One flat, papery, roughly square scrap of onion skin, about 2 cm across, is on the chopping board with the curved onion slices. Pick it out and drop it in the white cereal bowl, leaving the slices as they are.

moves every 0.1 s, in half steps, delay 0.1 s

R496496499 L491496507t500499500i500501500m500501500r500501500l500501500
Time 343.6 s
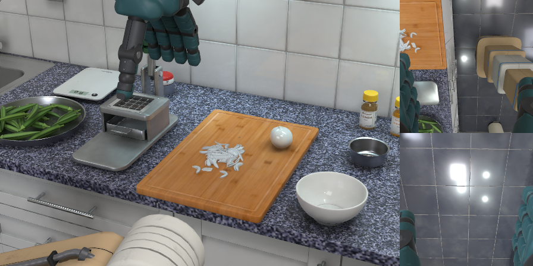C527 R489646354500600500542500591157t500404681i543593684m514593684r486593684l457593684e413604379 L476604530500600500458500409156t500597680i543407683m514407683r486407683l457407683e437532604

R496496499 L493498509t500494500i500506500m500506500r500506500l500506500
L493502509t500488500i500512500m500512500r500512500l500512500e507524505
L494512513502498498500t500488500i500512500m500512500r500512500l500512500e513548508
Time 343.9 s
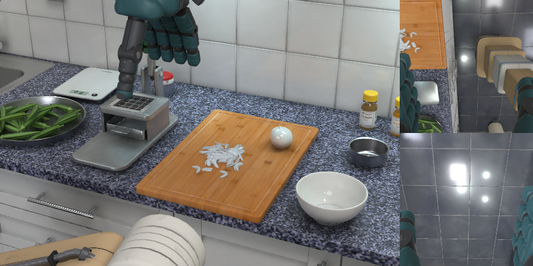C527 R489646354500600500542500591157t500404681i543593684m514593684r486593684l457593684e413604379 L476605530500600500458500409156t500595681i543409684m514409684r486409684l457409684e437533604

L496522515504498497500t500490500i500511500m500511500r500511500l500511500e522566511
L497532523506496497500t500490499i500511500m500511500r500511500l500511500e516566512
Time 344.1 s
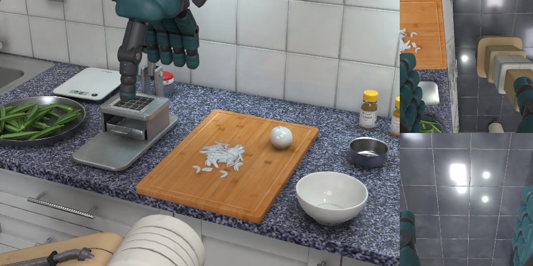C527 R489646354500600500542500591157t500404681i543593684m514593684r486593684l457593684e413604379 L476606530500600500459500409144t500587681i543417684m514417684r486417684l457417684e438536604

R496498501 L500538528506496497500t500490500i500511500m500511500r500511500l500511500
L503546536508494497500t500490500i500511500m500511500r500511500l500511500
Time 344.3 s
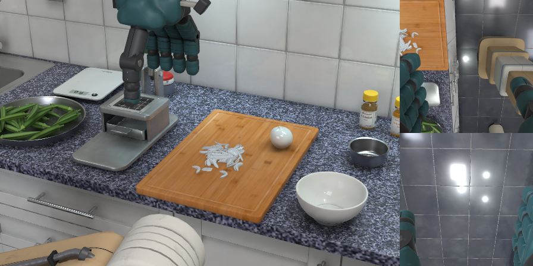C527 R489646354500600500542500591157t500404681i543593684m514593684r486593684l457593684e413604379 L477610532501600502460502409133t500582681i543423684m514423684r486423684l457423684e440542605

L506550542510494497500t500490500i500511500m500511500r500511500l500511500
L511552547510494497500t500490500i500511500m500511500r500511500l500511500
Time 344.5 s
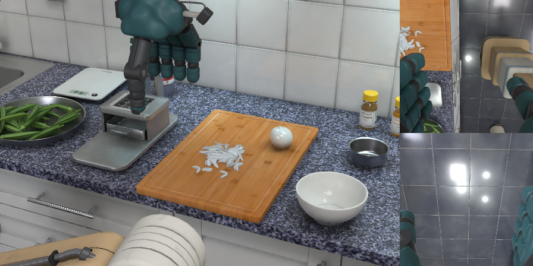C527 R489646354500600500542500591157t500404681i543593684m514593684r486593684l457593684e413604379 L478615535501600504462505408120t500576681i543430684m514430684r486430684l457430684e439544606

L514550553510494497500t500490500i500511500m500511500r500511500l500511500
L514546556512494496500t500490500i500511500m500511500r500511500l500511500
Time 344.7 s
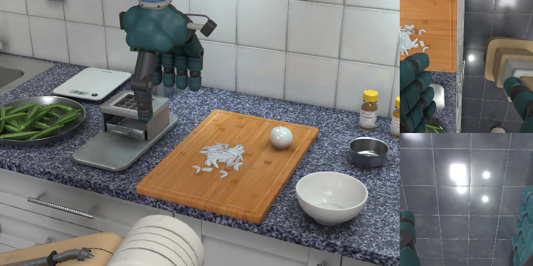C527 R489646354500600500542500591157t500404681i543593684m514593684r486593684l457593684e413604379 L480622539502600508464508407109t500571681i543437684m514437684r486437684l457437684e439550607

L514544556512494496500t500490500i500511500m500511500r500511500l500511500
L517542558510494497500t500490500i500511500m500511500r500511500l500511500
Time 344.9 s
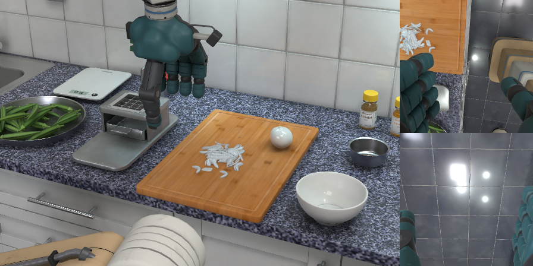C527 R489646354500600500542500591157t500404681i543593684m514593684r486593684l457593684e413604379 L482628545503599511466512407097t500566681i543443684m514443684r486443684l457443684e438554609

L519538560509492495500t500490500i500512500m500512500r500512500l500512500
L519536560511492494500t500490500i500505500m500505500r500505500l500505500
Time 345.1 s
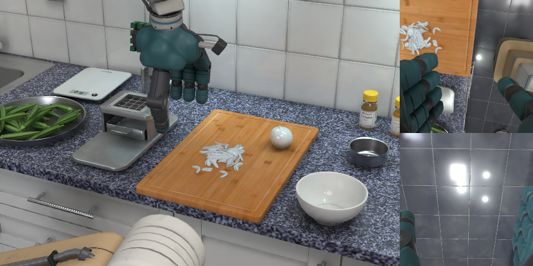C527 R489646354500600500542500591157t500404681i543593684m514593684r486593684l457593684e413604379 L485633551503599515468515406085t500561681i543450684m514450684r486450684l457450684e437557610

L519536560512494496500t500489500i500505500m500505500r500505500l500505500
L519536562512494496500t500489500i500503500m500503500r500503500l500503500
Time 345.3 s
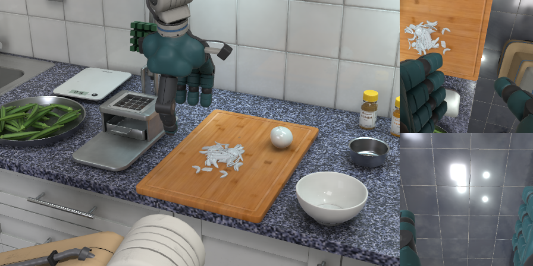C527 R489646354500600500542500591157t500404681i543593684m514593684r486593684l457593684e413604379 L488638557504598518471519406075t500556681i543456684m514456684r486456684l457456684e435560611

L519536560509494495500t500499499
L519536560509494495500t500492498i500506499m500506499r500506499l500506499
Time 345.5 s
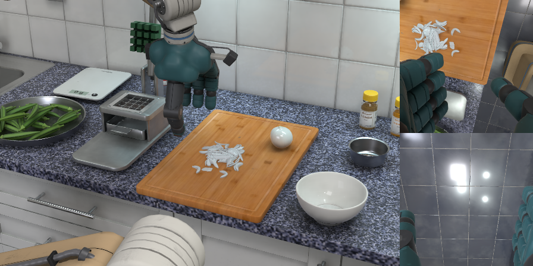C527 R489646354500600500542500591157t500404681i543593684m514593684r486593684l457593684e413604379 L491643564504597522473523406068t500551681i543457684m514457684r486457684l457457684e434566611

L519534558512494496500t500496499i500501499m500501499r500501499l500501499
L518534554512494496500t500492499i500503499m500503499r500503499l500503499
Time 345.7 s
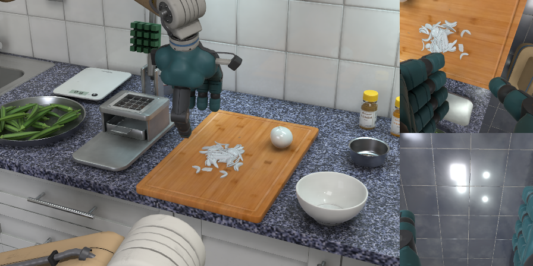C527 R489646354500600500542500591157t500404681i543593684m514593684r486593684l457593684e413604379 L493647570505597525476526406064t500549680i543459684m514459684r486459684l457459684e432570612

L517534548510494497500t500498500i500498500m500498500r500498500l500498500
L517534544510494497500
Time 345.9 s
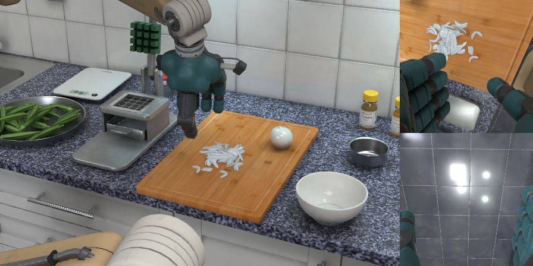C527 R489646354500600500542500591157t500404681i543593684m514593684r486593684l457593684e413604379 L496652576505596529478530407059t500545680i543460683m514460683r486460683l457460683e430577612

L516532538508496497500
L511532533507496495500
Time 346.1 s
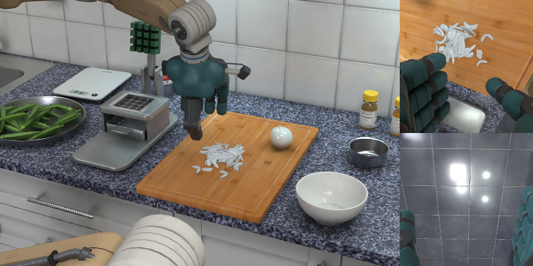C527 R489646354500600500542500591157t500404681i543593684m514593684r486593684l457593684e413604379 L498656581505595532481533407059t500544680i543460683m514460683r486460683l457460683e429583611

L508530529507496495500
L507528521506496497500
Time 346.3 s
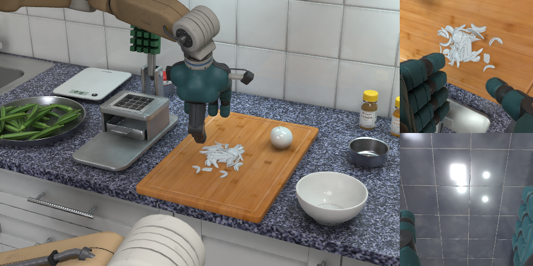C527 R489646354500600500542500591157t500404681i543593684m514593684r486593684l457593684e413604379 L500660585505594535482535408059t500544680i543459683m514459683r486459683l457459683e428588610

L507526517506498497500
L504522514506498497500
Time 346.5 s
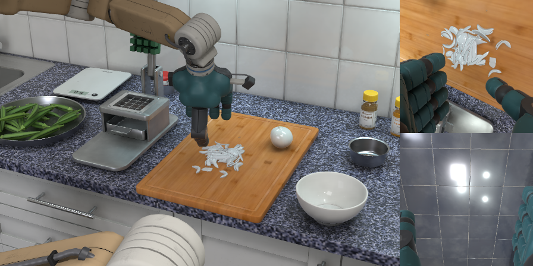C527 R489646354500600500542500591157t500404681i543593684m514593684r486593684l457593684e413604379 L501664588505593537484537408059t500544680i543459683m514459683r486459683l457459683e427593608

L501520510504498497500
L501516506504498497500
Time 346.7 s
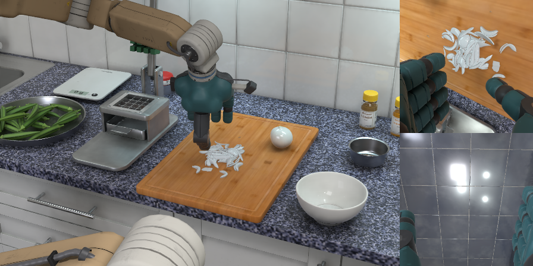C527 R489646354500600500542500591157t500404681i543593684m514593684r486593684l457593684e413604379 L502667590506592538485539409059t500544680i543459683m514459683r486459683l457459683e426597607

L499512504
L498506502
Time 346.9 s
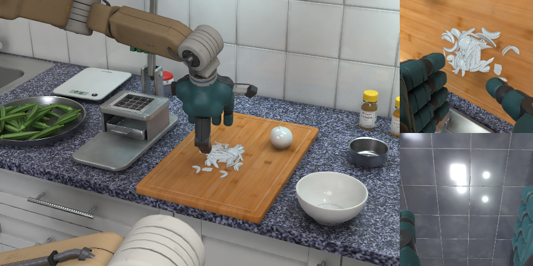C527 R489646354500600500542500591157t500404681i543593684m514593684r486593684l457593684e413604379 L502669590506592539486540409059t500544680i543459683m514459683r486459683l457459683e426600606

L498504500
hold
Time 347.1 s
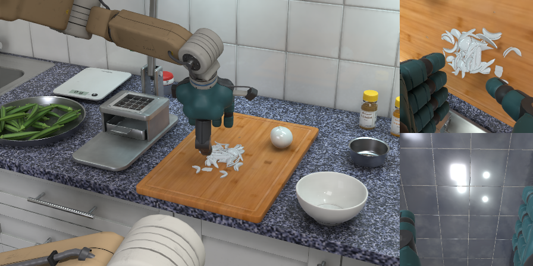C527 R489646354500600500542500591157t500404681i543593684m514593684r486593684l457593684e413604379 L503671591506592540486540410059t500544680i543459683m514459683r486459683l457459683e426602605

hold
hold
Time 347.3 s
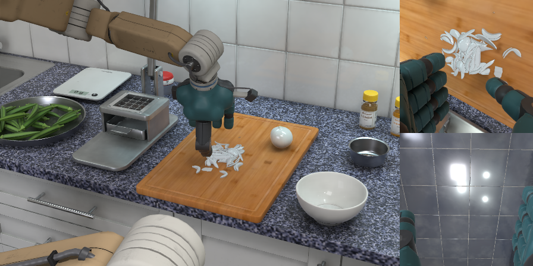C527 R489646354500600500542500591157t500404681i543593684m514593684r486593684l457593684e413604379 L503671591506592540486540409059t500544680i543459683m514459683r486459683l457459683e426602605

hold
L496494501
L494492501
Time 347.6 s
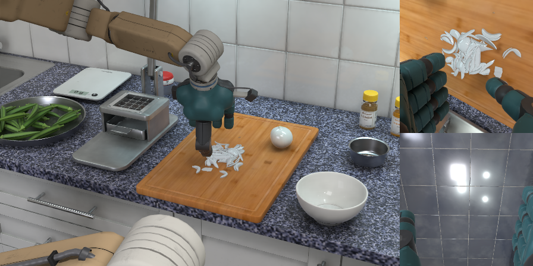C527 R489646354500600500542500591157t500404681i543593684m514593684r486593684l457593684e413604379 L503671591506592540486540410059t500544680i543459683m514459683r486459683l457459683e425602605

L492492501
hold
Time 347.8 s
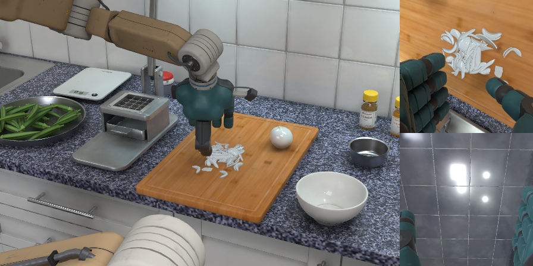C527 R489646354500600500542500591157t500404681i543593684m514593684r486593684l457593684e413604379 L502671591506592540486540410059t500544680i543459683m514459683r486459683l457459683e425602605

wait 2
L498496500
L498500500
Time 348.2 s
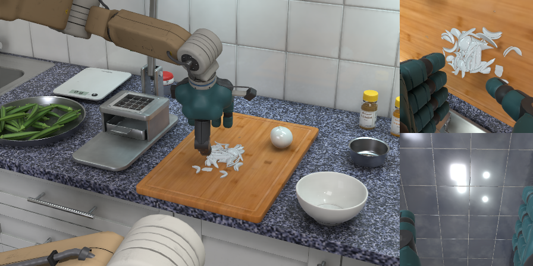C527 R489646354500600500542500591157t500404681i543593684m514593684r486593684l457593684e413604379 L502671591506592540486540410059t500544680i543459683m514459683r486459683l457459683e425601606

L498504502
L498506502
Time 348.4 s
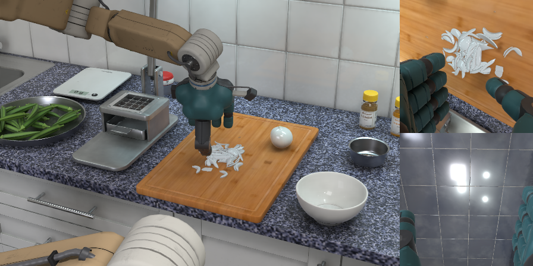C527 R489646354500600500542500591157t500404681i543593684m514593684r486593684l457593684e413604379 L502671591506592540486540410059t500544680i543459683m514459683r486459683l457459683e425602605

L498506502
L498506502
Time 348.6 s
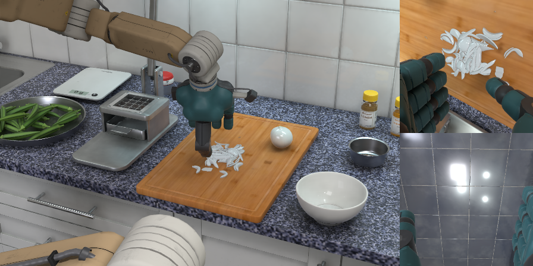C527 R489646354500600500542500591157t500404681i543593684m514593684r486593684l457593684e413604379 L503672591506592540486540409059t500544680i543459683m514459683r486459683l457459683e425603605

L498506502502502500500
L498504502
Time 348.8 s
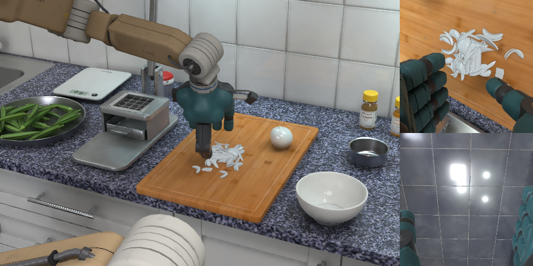C527 R489646354500600500542500591157t500404681i543593684m514593684r486593684l457593684e413604379 L503673592506592540486540410059t500544680i543459683m514459683r486459683l457459683e425604604

L498504502
L498506502
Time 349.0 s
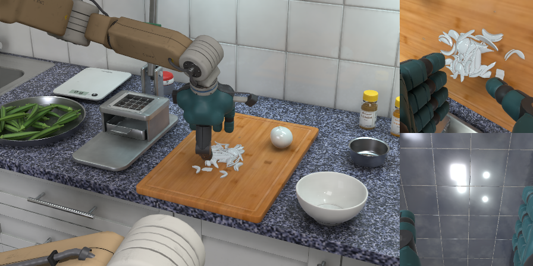C527 R489646354500600500542500591157t500404681i543593684m514593684r486593684l457593684e413604379 L503674592506591540485541410059t500544680i543459683m514459683r486459683l457459683e425605604

L498506502
L498506502
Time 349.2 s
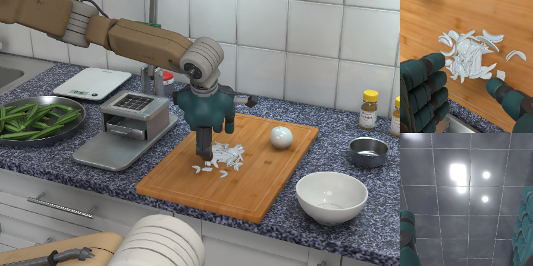C527 R489646354500600500542500591157t500404681i543593684m514593684r486593684l457593684e413604379 L503675592506591541485541410059t500544680i543459683m514459683r486459683l457459683e424606603

L500504502500502498500
L498504502
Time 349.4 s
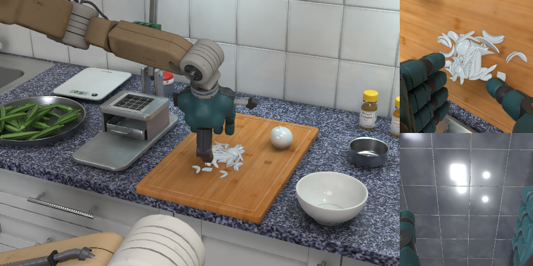C527 R489646354500600500542500591157t500404681i543593684m514593684r486593684l457593684e413604379 L503677593506591540485541410059t500544680i543459683m514459683r486459683l457459683e424607603

L496506503
L496506501500500500500
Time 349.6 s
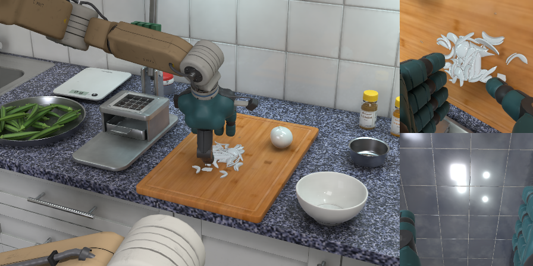C527 R489646354500600500542500591157t500404681i543593684m514593684r486593684l457593684e413604379 L504677593507591540485541410059t500544680i543459683m514459683r486459683l457459683e424607603

L498504498
L498504498
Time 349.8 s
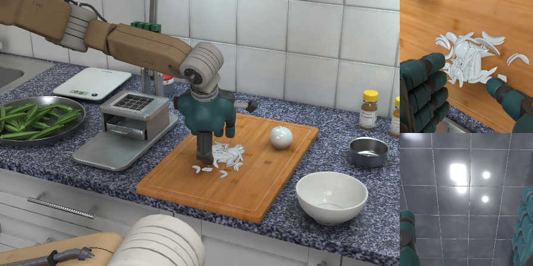C527 R489646354500600500542500591157t500404681i543593684m514593684r486593684l457593684e413604379 L504679593507591540485541410059t500544680i543459683m514459683r486459683l457459683e424608602

L496504501
L496504501
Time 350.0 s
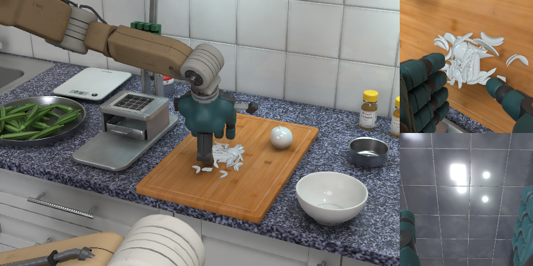C527 R489646354500600500542500591157t500404681i543593684m514593684r486593684l457593684e413604379 L504680593507591540485541410059t500544680i543459683m514459683r486459683l457459683e424609602

L496502501
L496496501
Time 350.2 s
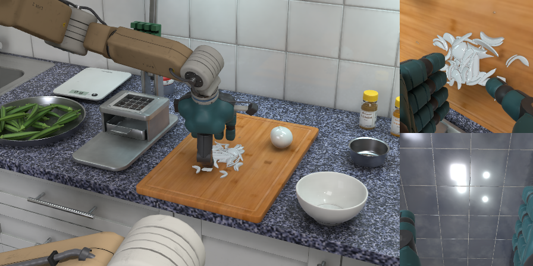C527 R489646354500600500542500591157t500404681i543593684m514593684r486593684l457593684e413604379 L504680593507591540485541410059t500544680i543459683m514459683r486459683l457459683e423609601

Lt500501501
hold
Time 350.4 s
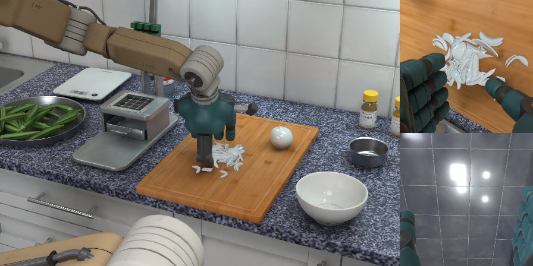C527 R489646354500600500542500591157t500404681i543593684m514593684r486593684l457593684e413604379 L504680593507591540485540410059t500544680i543459683m514459683r486459683l457459683e423609602

Lt500501501
hold
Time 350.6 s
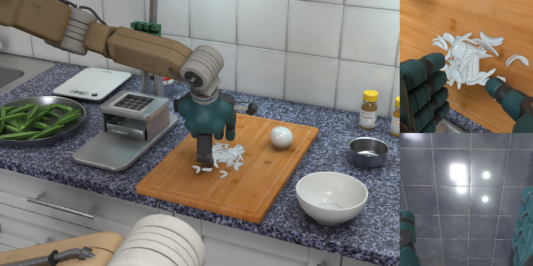C527 R489646354500600500542500591157t500404681i543593684m514593684r486593684l457593684e413604379 L504680593507591540485540410059t500544680i543459683m514459683r486459683l457459683e423609602

hold
L498496498t500502500
L497496496500500500500
L494498489498500500500
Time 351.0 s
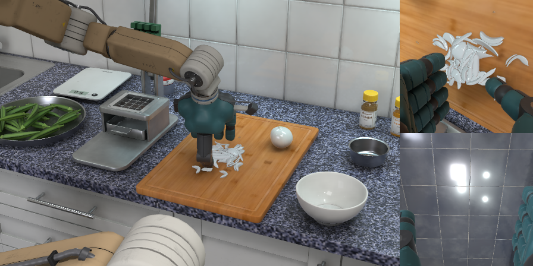C527 R489646354500600500542500591157t500404681i543593684m514593684r486593684l457593684e413604379 L504680593507591540485541410059t500544680i543459683m514459683r486459683l457459683e423609602

L493498479496500501500
L492498471494500501500
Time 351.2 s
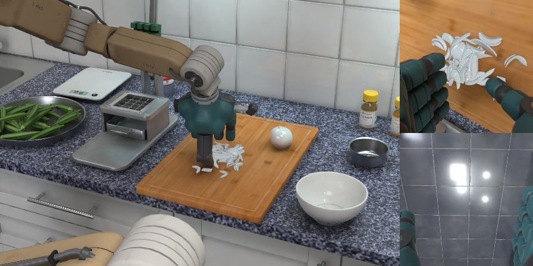C527 R489646354500600500542500591157t500404681i543593684m514593684r486593684l457593684e413604379 L504680592507592539485540410059t500544680i543459683m514459683r486459683l457459683e423609601

L490498463492500501500
L489498455490500501500
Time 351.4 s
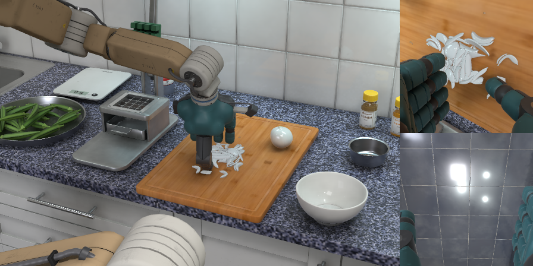C527 R489646354500600500542500591157t500404681i543593684m514593684r486593684l457593684e413604379 L503680589506593537484538409059t500544680i543459683m514459683r486459683l457459683e424610601

L489498455490500501500t500502500
L489498455490500501500t500502501
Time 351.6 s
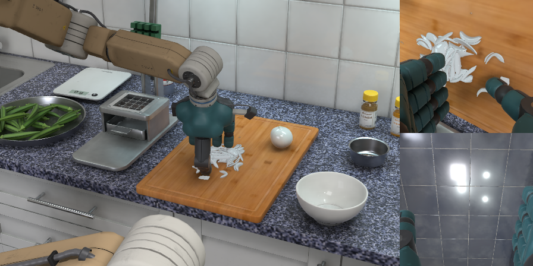C527 R489646354500600500542500591157t500404681i543593684m514593684r486593684l457593684e413604379 L502681584506594534484534407059t500544680i543459683m514459683r486459683l457459683e424611600

L489500455490500501500
L492500459490500501500t500500501
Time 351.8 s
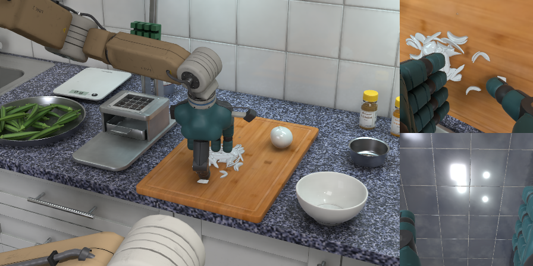C527 R489646354500600500542500591157t500404681i543593684m514593684r486593684l457593684e413604379 L501681579505595531484531406060t500545680i543459683m514459683r486459683l457459683e424613599

L494500471t500499500
L494498485496500501500
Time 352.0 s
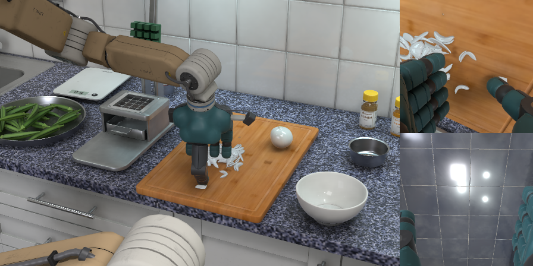C527 R489646354500600500542500591157t500404681i543593684m514593684r486593684l457593684e413604379 L501681575505596527484528405061t500546681i543459683m514459683r486459683l457459683e424614597

L495498493
hold
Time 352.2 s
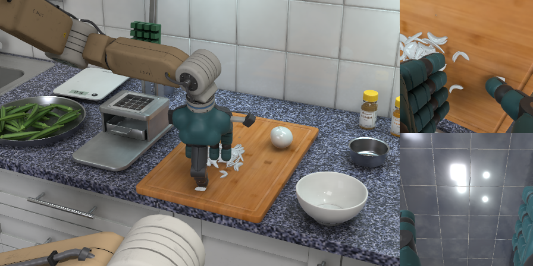C527 R489646354500600500542500591157t500404681i543593684m514593684r486593684l457593684e413604379 L500681573505597526484526405059t500544681i543459683m514459683r486459683l457459683e424615597

hold
hold
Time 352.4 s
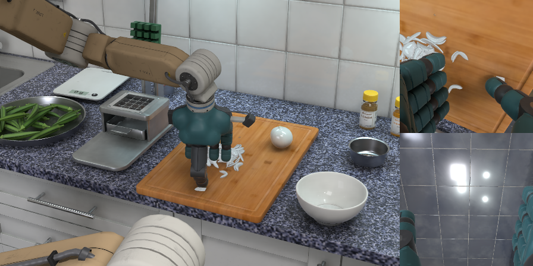C527 R489646354500600500542500591157t500404681i543593684m514593684r486593684l457593684e413604379 L500681572504597525484526405059t500543681i543459683m514459683r486459683l457459683e424615597

L496496501500494500500t500497500i500502500m500502500r500502500l500502500
L496492501498488498500t500491500i500508500m500508500r500508500l500508500
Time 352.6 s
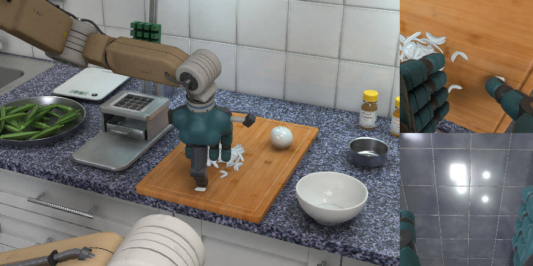C527 R489646354500600500542500591157t500404681i543593684m514593684r486593684l457593684e413604379 L500681572504597525484526405059t500543680i543459683m514459683r486459683l457459683e424615597

L498486500497480496500t500488500i500512500m500512500r500512500l500512500
L498482498495472497500t500488500i500512500m500512500r500512500l500512500
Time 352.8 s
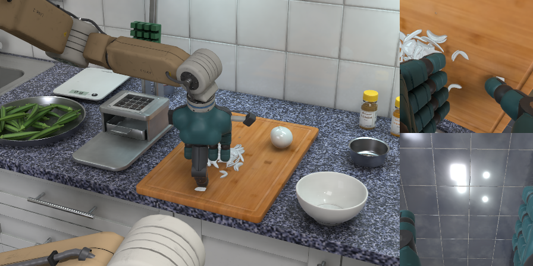C527 R489646354500600500542500591157t500404681i543593684m514593684r486593684l457593684e413604379 L500681572503597525488525404055t500542681i543461683m514461683r486461683l457461683e425615597

L497480496493466497500t500488500i500512500m500512500r500512500l500512500
L497480494493464495500t500496499i500501500m500501500r500501500l500501500
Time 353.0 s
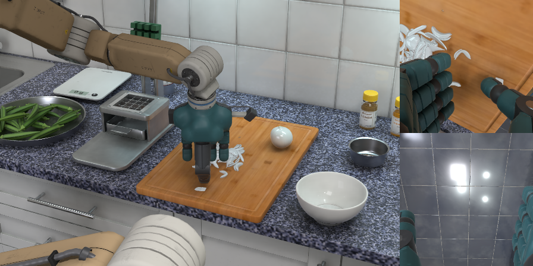C527 R489646354500600500542500591157t500404681i543593684m514593684r486593684l457593684e413604379 L500680572502597523498523403040t500535681i543469683m514469683r486469683l457469683e425613598

L497480490493464495500t500489497i500503499m500503499r500503499l500503499
L495482491493464495500t500496500i500503500m500503500r500503500l500503500
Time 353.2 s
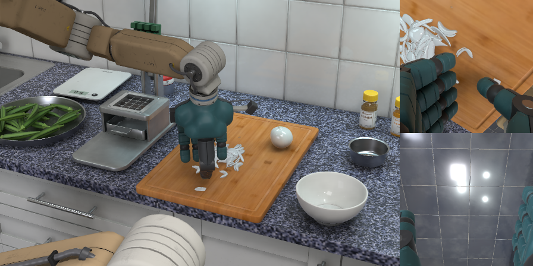C527 R489646354500600500542500591157t500404681i543593684m514593684r486593684l457593684e413604379 L500678572501598521512521403030t500530681i543474683m514474683r486474683l457474683e426611599

L494486489493464495500t500493498
L494488487493464497500t500501501i500500501m500500501r500500501l500500501
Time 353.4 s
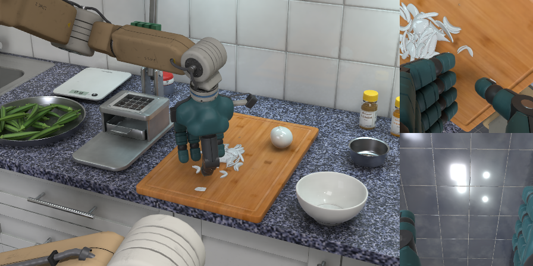C527 R489646354500600500542500591157t500404681i543593684m514593684r486593684l457593684e413604379 L500677570500598518526518405026t500526679i543474683m514474683r486474683l457474683e427609600

L494490485493464497500t500499500i500501500m500501500r500501500l500501500
L494492485493464495500t500492498i500503499m500503499r500503499l500503499
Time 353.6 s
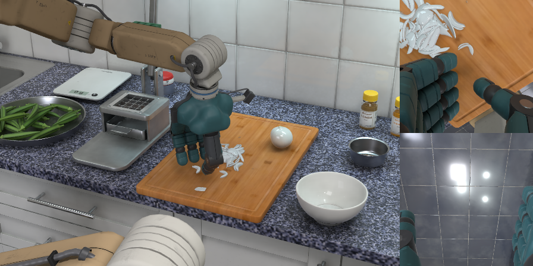C527 R489646354500600500542500591157t500404681i543593684m514593684r486593684l457593684e413604379 L500676569499599516539515409023t500525679i543476683m514476683r486476683l457476683e428608601

L493496483491462495500t500499500i500501500m500501500r500501500l500501500
L492498485491464495500t500495498i500503499m500503499r500503499l500503499
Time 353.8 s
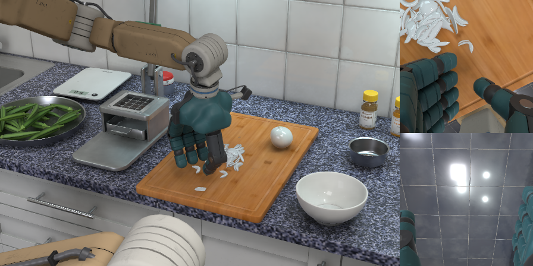C527 R489646354500600500542500591157t500404681i543593684m514593684r486593684l457593684e413604379 L499675567498599513552512415021t500524679i543477683m514477683r486477683l457477683e428607601

L494502487493464495500t500504502i500500501m500500501r500500501l500500501
L494504487493464497500
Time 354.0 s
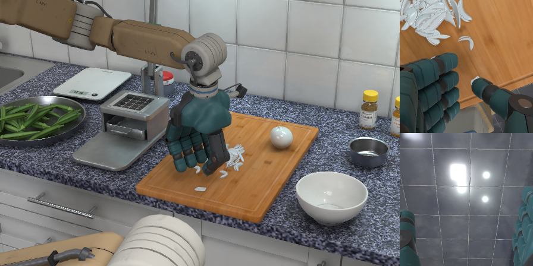C527 R489646354500600500542500591157t500404681i543593684m514593684r486593684l457593684e413604379 L499676565498600509563508423018t500522679i543478683m514478683r486478683l457478683e427606602

L494506487493464497500
L492508489493464495500t500503501
